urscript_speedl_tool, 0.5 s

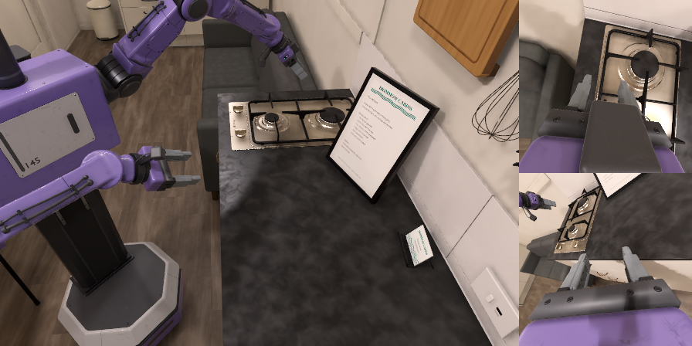R -166 589 618, 71 47 53, 39 36 -85, 60. L 164 608 1164, 64 76 6, 9 0 -100, 51. Camera 743, 1 70 72, 100 -2 0

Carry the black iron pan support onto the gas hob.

halt
